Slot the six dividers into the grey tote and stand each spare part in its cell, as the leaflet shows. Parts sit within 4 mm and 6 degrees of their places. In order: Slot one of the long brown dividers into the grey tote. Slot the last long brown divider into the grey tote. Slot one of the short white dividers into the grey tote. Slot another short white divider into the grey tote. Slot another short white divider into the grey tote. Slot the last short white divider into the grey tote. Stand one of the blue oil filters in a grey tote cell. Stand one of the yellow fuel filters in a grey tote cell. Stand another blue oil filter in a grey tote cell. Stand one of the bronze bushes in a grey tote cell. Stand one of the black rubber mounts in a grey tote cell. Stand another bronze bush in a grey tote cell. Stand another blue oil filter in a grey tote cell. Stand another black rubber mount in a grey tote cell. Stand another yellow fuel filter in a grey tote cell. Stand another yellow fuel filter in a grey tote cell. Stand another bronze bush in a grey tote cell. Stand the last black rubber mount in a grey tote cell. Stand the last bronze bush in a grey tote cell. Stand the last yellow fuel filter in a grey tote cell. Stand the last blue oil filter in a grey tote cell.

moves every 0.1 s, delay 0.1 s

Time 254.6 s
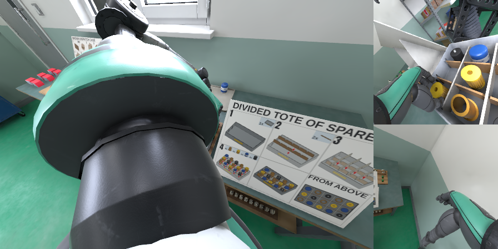C550 R617500189501600499594500534096t515488623i521606624m504606625r487607622l472604602e541486124 L521617352508599488455514588021t516478624i515429625m507455563r490458556l478458551e459515350 E571548

hold
Lt500494499i500506499
Lt500499500i500501500
L500500500t500501500i500499500
Lt500502500i500498500
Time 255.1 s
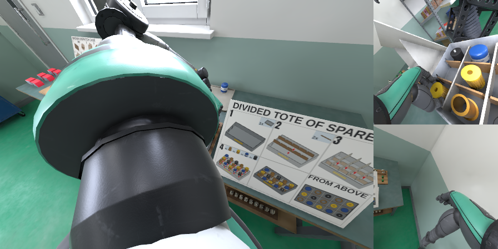C550 R617500189501600499594500534096t515488623i521606624m504606625r487607622l472604602e541486124 L521617352508599488455514588022t516478624i515428625m507455563r490458556l478458551e459515350 E571548

Lt500502500i500498500
Lt500503500i500498500
Lt500505500i501497500
hold
Lt499505500i500499500
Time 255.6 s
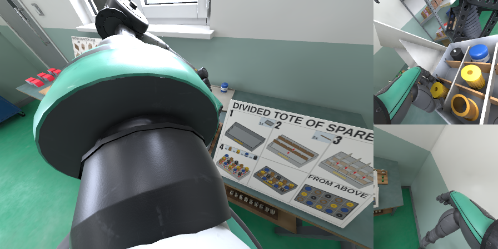C550 R617500189501600499594500534096t515488623i521606624m504606625r487607622l472604602e541486124 L521617352508599488455514588025t517481624i515425626m507455563r490458556l478458551e459515350 E571548

hold
L500493501t498504500
L500481501
L501471502500498500500
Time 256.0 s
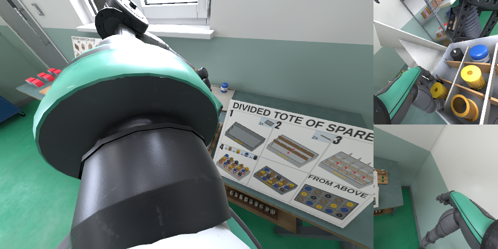C550 R617500189501600499594500534096t515488623i521606624m504606625r487607622l472604602e541486124 L521616352508599488455514588028t517483625i515424625m507455563r490458556l478458551e459515350 E571548

L501468503499494500500t499501500m500501502r500501502l500501501
L502472504499488500500t500498500m500501506r500501504l500501503
L502480506499483500500m500502507r500502507l501502506
L502488507500480500500i500499500m500501507r500501506
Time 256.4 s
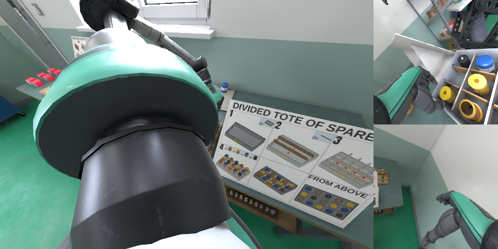C550 R617500189501600499594500534096t515488623i521606624m504606625r487607622l472604602e541486124 L522605354509599489448514584030t516485625i515424625m507456565r490459558l478459552e457506346 E571548

L503491509500480499500m499500506l501500502
L504493510499480499500t499499500r500500502l500500502
L504494511499480500500r500500502l500501502
L504496511500479500500r500500502l500501503
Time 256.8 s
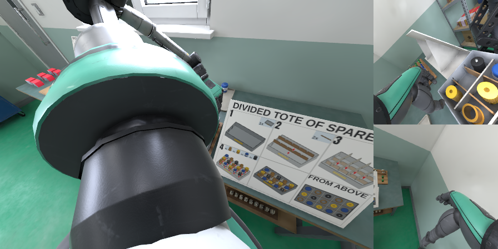C550 R617500189501600499594500534096t515488623i521606624m504606625r487607622l472604602e541486124 L523600357512599491427515566028t516484625i515423625m506457573r490460564l479460556e454500342 E571548

L505497511500479500500r500500502
L504498512500480499500
L504498512500480499500
L505499512500480500500
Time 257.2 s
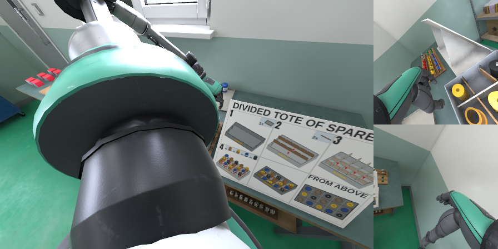C550 R617500189501600499594500534096t515488623i521606624m504606625r487607622l472604602e541486124 L525599362514599494411515542028t515483625i515423625m506457574r490460566l478461559e451498340 E571548

L505499512500480500500
L505500512500480500500
L505499512501480500500
L505499513501480500500
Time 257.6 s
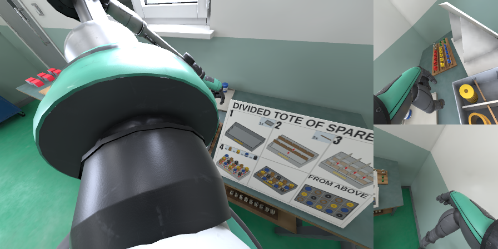C550 R617500189501600499594500534096t515488623i521606624m504606625r487607622l472604602e541486124 L527599367515599498402516515028t515483625i515423625m506457574r490460566l478461559e449497338 E571548

L505499513500479499500
L506499513500479499500
L506499513500480500500
L506499513501480500500
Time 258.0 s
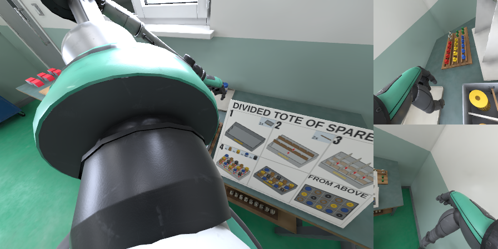C550 R617500189501600499594500534096t515488623i521606624m504606625r487607622l472604602e541486124 L529599373516599502402516486028t515483625i515423625m506457574r490460566l478461559e447497337 E571548

L506499513501480500500
L506499514500480499500
L506499514500480499500
L506499514501480500500
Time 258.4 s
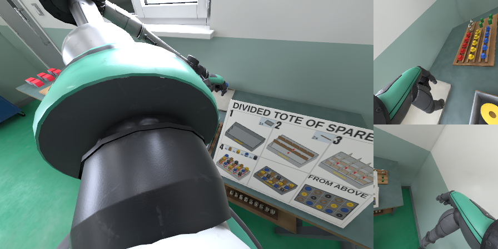C550 R617500189501600499594500534096t515488623i521606624m504606625r487607622l472604602e541486124 L531598379515599506410516460028t515483625i515423625m506457574r490460566l478461559e447499338 E571548

L507499515501480500500
L507499515500480500500e506508507
L507499516500480500500e509509509
L507499516501479500500e509511510
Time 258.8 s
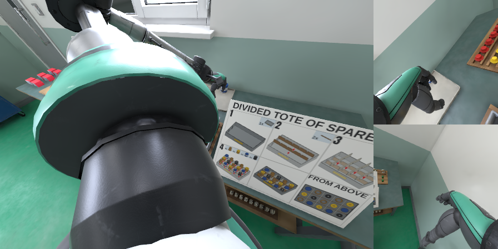C550 R617500189501600499594500534096t515488623i521606624m504606625r487607622l472604602e541486124 L534598385513599510425516436028t515483625i515423625m506457574r490460566l478461559e447502340 E571548

L508498517501479500500
L508500517501480500500
L508499518500480500500
L508499519500480500500
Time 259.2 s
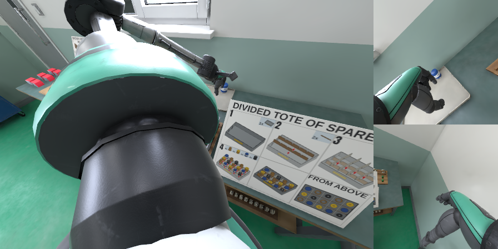C550 R617500189501600499594500534096t515488623i521606624m504606625r487607622l472604602e541486124 L537598392509599514447516417028t515483625i515423625m506457574r490460566l478461559e451507344 E571548

L509499520501480500500
L510499522501480500500
L511498524501480500500
L511498526501480500500
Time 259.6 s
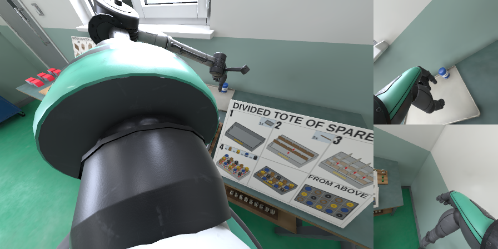C550 R617500189501600499594500534096t515488623i521606624m504606625r487607622l472604602e541486124 L540598400505599515472516405028t515483625i515423625m506457574r490460566l478461559e456517349 E571548

L512498527501480500500
L513498531501479500500
L515498536501479500500
L517500542501481500500
